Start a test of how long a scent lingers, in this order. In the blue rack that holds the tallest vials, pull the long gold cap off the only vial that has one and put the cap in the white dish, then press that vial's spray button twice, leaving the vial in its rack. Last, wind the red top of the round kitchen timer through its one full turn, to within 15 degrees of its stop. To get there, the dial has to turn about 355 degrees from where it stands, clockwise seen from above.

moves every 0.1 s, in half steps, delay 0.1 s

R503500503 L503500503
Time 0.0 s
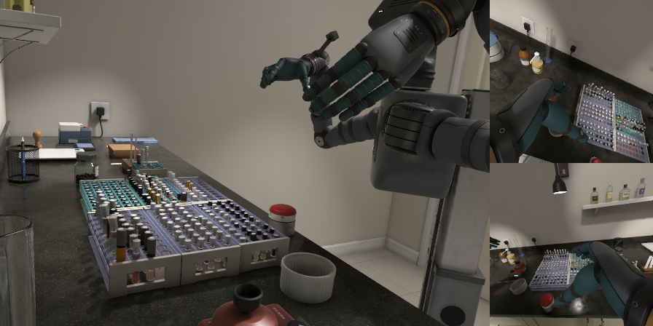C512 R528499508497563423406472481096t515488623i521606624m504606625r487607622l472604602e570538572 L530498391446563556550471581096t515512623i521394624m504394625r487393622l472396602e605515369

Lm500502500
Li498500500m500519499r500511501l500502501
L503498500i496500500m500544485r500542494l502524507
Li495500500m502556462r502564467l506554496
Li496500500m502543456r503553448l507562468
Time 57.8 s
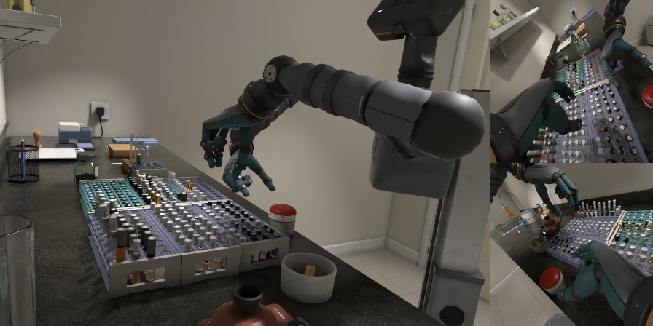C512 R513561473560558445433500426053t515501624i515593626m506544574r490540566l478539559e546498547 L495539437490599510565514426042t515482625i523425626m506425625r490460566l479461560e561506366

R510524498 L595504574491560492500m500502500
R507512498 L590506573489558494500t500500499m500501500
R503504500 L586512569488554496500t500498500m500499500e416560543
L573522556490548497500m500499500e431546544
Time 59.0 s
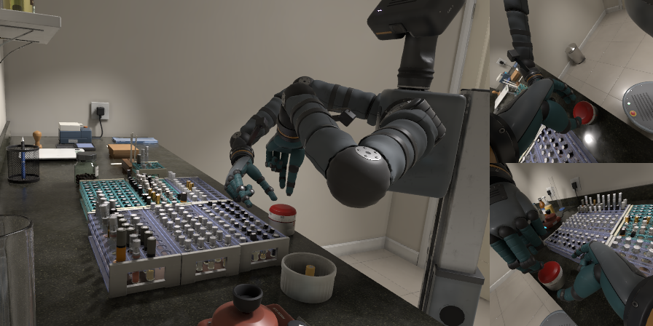C512 R514566472561559447435500424053t515501624i515593626m506544574r490540566l478539559e544501545 L528554461499600500502500400038t515480625i523427626m506426625r490460566l479461560e541526377

hold
hold
R520520488 L502514504
R536538475 L501530506
R540538473 L499528504
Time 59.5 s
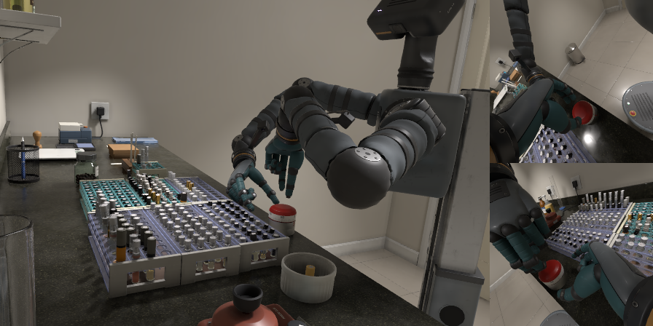C512 R515568471561559447435500424053t515501624i515593626m506544574r490540566l478539559e544502545 L527555461499600500502500400038t515480625i523427626m506426625r490460566l479461560e541527377

R534530476 L499520504
R528522481 L499516504
R521516486 L500512503
R516512490
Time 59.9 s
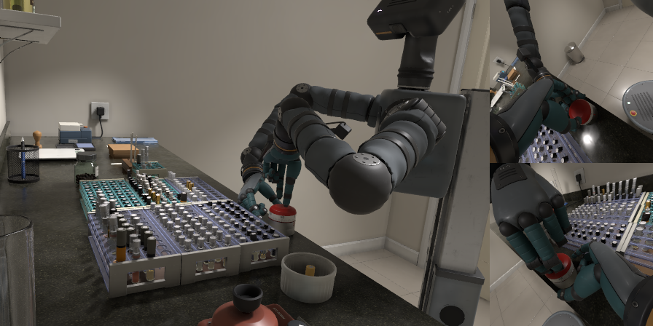C512 R523575465561559447435500424053t515501624i515593626m506544574r490540566l478539559e543506545 L527561462500600500502500400038t515480625i523427626m506426625r490460566l479461560e541529377

R511508493
L503500503
R504500501
hold
Rl501500501
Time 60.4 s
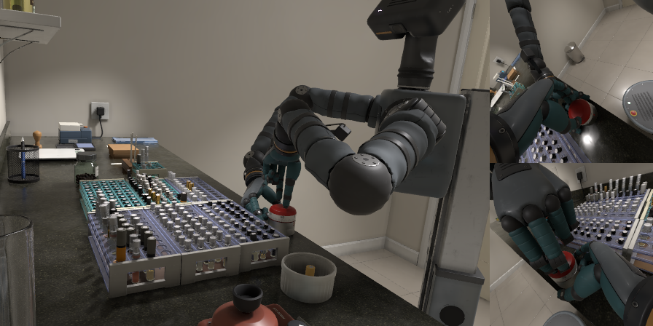C512 R524577464561559447435500424053t515501624i515593626m506544574r490540566l478539559e543508545 L527561462499600500502500400038t515480625i523427626m506426625r490460566l479461560e541529377

Rt500503500i500498500
Rt500505500i500496500
Rt500505500i500496500
Rt500505500i500496500
Rt500505500i500496500
Rt500505500i500495500
Rt500505500i500495500
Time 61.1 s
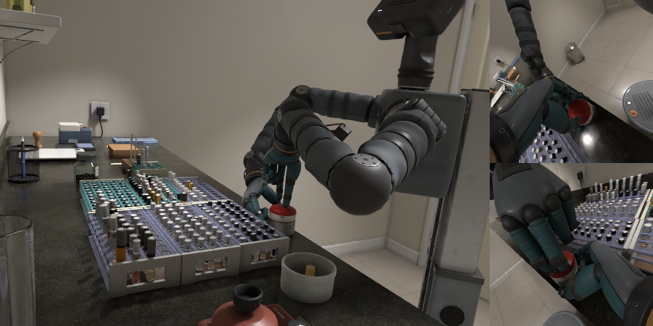C512 R525577464561559447435500424044t515507624i515588625m506544574r490540566l479539560e543508545 L527561462499600500502500400038t515480625i523427626m506426625r490460566l479461560e541529377

Rt500499500i500495500
Ri500495500
Rt500503500i500497500
Rt501513499i501490499m500500498r500501498l500500498
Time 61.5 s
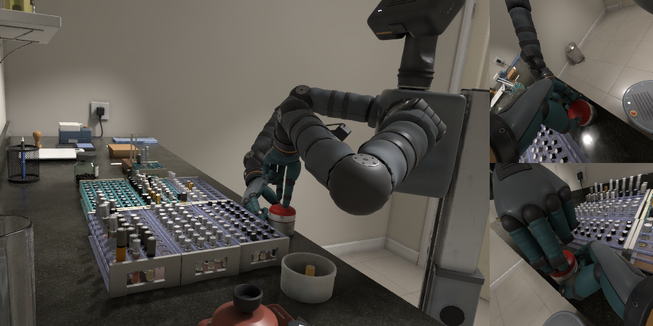C512 R524577464561559447435500424040t515508624i515583625m506544574r490540566l479539560e543508545 L527561462499600500502500400038t515480625i523427626m506426625r490460566l479461560e541529377

Rt501521498i501483498m500500497r500500497l500500497
Rt501523497i502479497m500500497
Rt501524497i502477496m500500497r500500497l501500497
Rm500500497r500500497
Rm500500497l501501498
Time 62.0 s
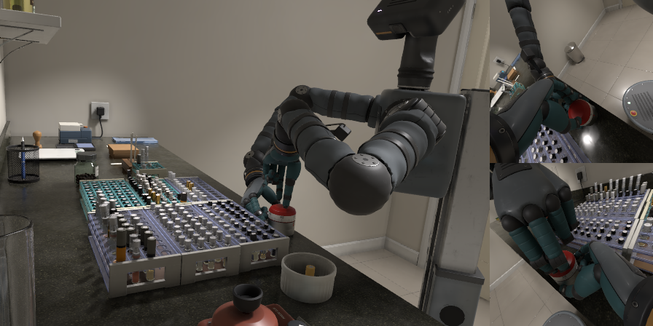C512 R524577464561559447435500424036t515511624i515581625m506544571r490540562l479539556e543508545 L527561462499600500502500400038t515480625i523427626m506426625r490460566l479461560e541529377

Rm500500497r500500497l500500498
L502502501
Rm500500497r500500497l500500498 L501520498
L503538497
Rm500500497r500501498l500501498 L504528498
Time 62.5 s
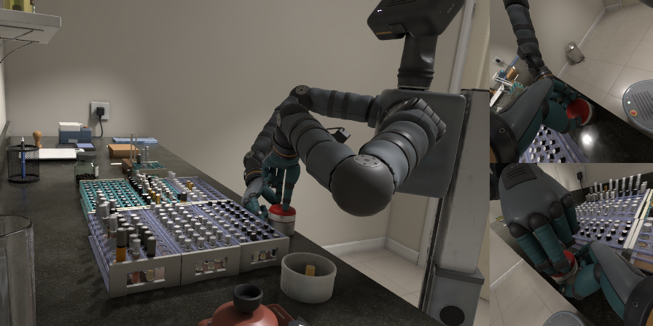C512 R524577464561559447435500424036t515512624i515581625m506544566r491540559l479540553e543508545 L526564462499600501502501400038t515480625i523427626m506427624r490460566l479461560e542529376

L503520497497508497500
L501520496497544497500t501496500i500502500
Rm500501498r499501499l500501499 L503522497496582499500t500492499i500504499m500501501r500500498l500500498
L504522498496602499500r500500497l501500497
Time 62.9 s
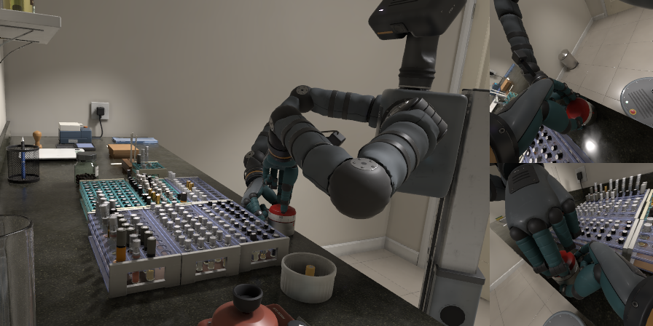C512 R525577464561559447435500424036t515512624i515581625m506544564r491540557l479540552e543508545 L526564462499600501489501401039t517481624i523427626m506427623r490460566l479461560e541531377

L504520498496608499500
Rr500502499l500501499 L503520497496610499500r500500497l501499497
L503520497497610500500e442512584
L504520498497610500500e445480571
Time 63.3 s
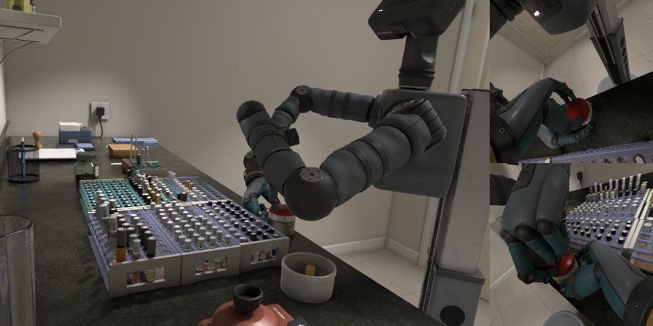C512 R525577464561559447435500424036t515512624i515581625m506545562r490542556l478542551e543508545 L526564462500600501416500446038t518481624i524428625m506427623r490460562l479461556e528538393

L503520500496610502500r500499498l500499498e446452567
L501520498496610502500e453442565
L501520498497610500500e461438564
L500520500497610500500e468430565
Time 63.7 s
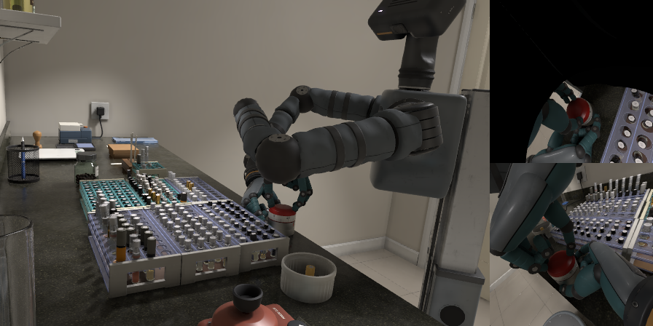C512 R525577464561559447435500424036t515512624i515581625m506545562r490543556l478542551e543508545 L527564462500600501401499514038t519481624i524428625m505427622r490459560l479459554e517529408

L500520500499604502500e478432559
L500520500499568502500e489460542
L502518501499526502500e496488517
Re500500500 L502500501e499484504
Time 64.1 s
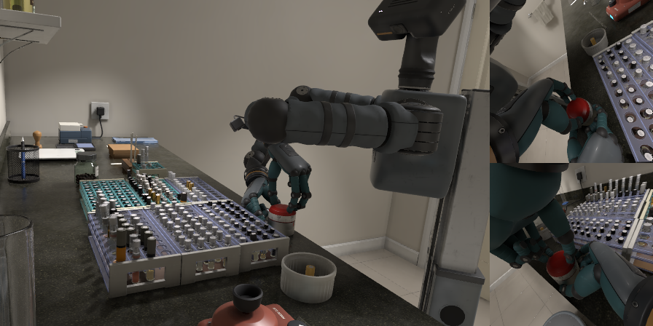C512 R525577464561559447435500424036t515512625i515581625m506545562r490543556l478542551e543508545 L527564462500600500433500574038t518481624i524427625m505427623r490459560l479459554e512514420

L503482500500496500500e501468498
L503480500500460500500e505474481
L504488501502418501500t499504501i500497501m500499501r500500502l500501502e512490450
L503496500502398501500
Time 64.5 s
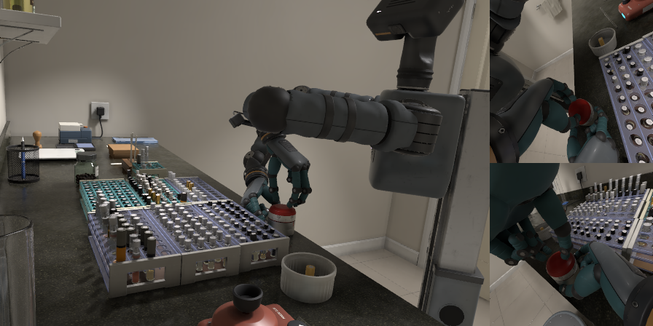C512 R524577464561559447435500424036t515512625i515581625m506545562r490543556l478542551e543508545 L526561462500600500420500559030t516474624i523430625m506428624r490459560l479459554e513509418

L503498500500394500500
L503498500500394500500r500500502l500500502
L503498500500394500500e542500416
L504500501500394500500r500500502l500500502
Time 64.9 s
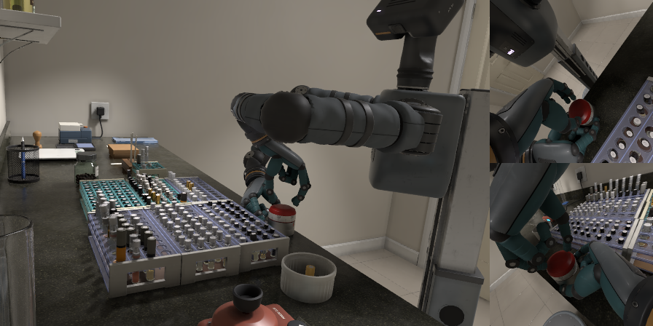C512 R524577464561559447435500424036t515512625i515581625m506545562r490543556l478542551e543508545 L526561462500600500400500492037t515479625i523427626m506427625r490459562l478460556e518511402

L504500501500394500500r500500502l500500502
L503500503502394501500
L503500503502394501500r500500502
L503498503500402500500l501501501
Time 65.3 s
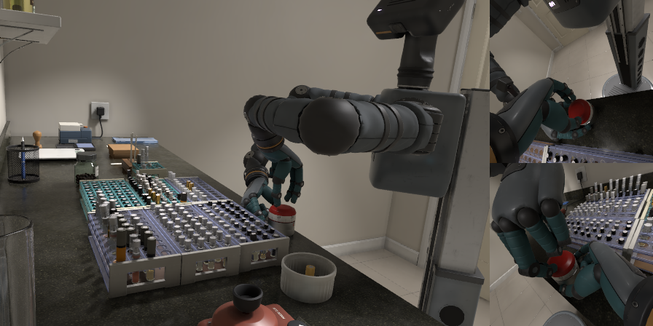C512 R524577464561559447435500424036t515512625i515581625m506545562r490543556l478542551e543508545 L526561461499600500446499416037t515479625i523427626m506427625r490459565l478460559e531511384

L503498503500408500500r500501501
L503500503501430498500
L503500503503468500500
L502500501500492500500
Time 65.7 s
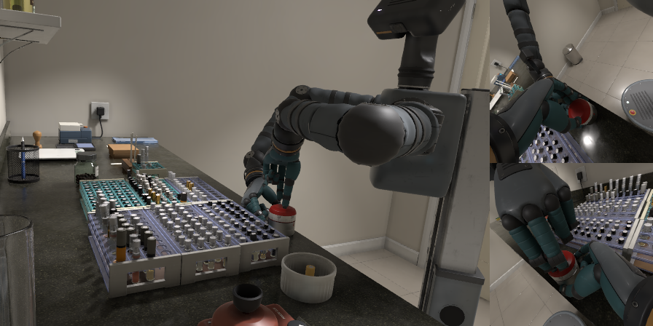C512 R525577464561559447435500424036t515512625i515581625m506545562r490543556l478542551e543508545 L527561462499600500499500400037t515479625i523427626m506427625r490460566l479461560e542512374

L502500501
hold
hold
L504522501
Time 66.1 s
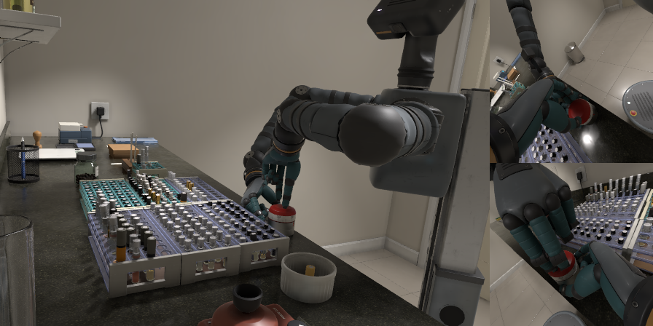C512 R524577464561559447435500424036t515512625i515581625m506545562r490543556l478542551e543508545 L526561462500600500503500400037t515479625i523427626m506427625r490460566l479461560e542512374

L504540501
L504528501
L503522497497506497500
Re500502497 L503522497497536497500e479496514
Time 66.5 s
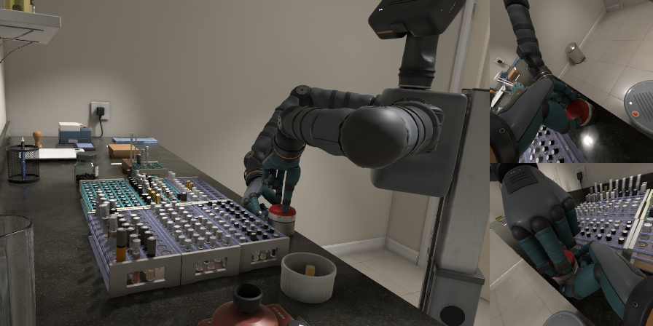C512 R525577464561559447435500424036t515512625i515581625m506545562r490543556l478542551e543508545 L526564462498600501502501400038t514481625i523427626m506428623r490460566l479461560e542512374

L503522497496566499500m501498503
L503522497496586499500t498497499
L504522495496600499500m501498503
L504522495496608499500t495497499m501498504
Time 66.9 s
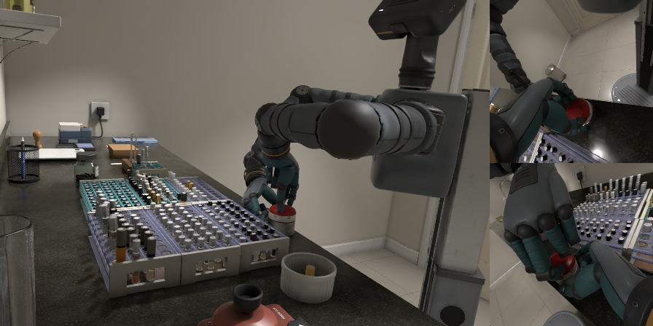C512 R525577464561559447435500424036t515512625i515581625m506545562r490543556l478542551e543508545 L526564462499600501453500412039t518481625i523426626m506427623r490460566l479461560e535511379

L504522495496610499500t495496499e430502580
L504520495496610499500e437502585
L501520496496610502500t495495500m501498505e443502593
L501520496496610502500t495495500e453502590
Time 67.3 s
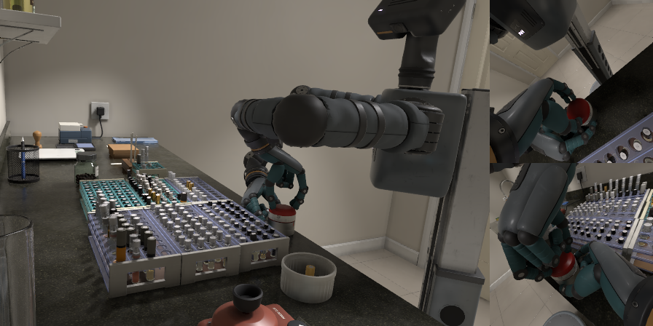C512 R524577464561559447435500424036t515512625i515581625m506545562r490543556l478542551e543508545 L527564462500600502404501473040t517482624i523426626m506427624r490460566l479461560e522511395

L501522496495610503500i501501499e461504589
L503518500497610503500e471502584
L503518500499610502500m500504499e480478579
L503518500498590499500t498496500e489462568
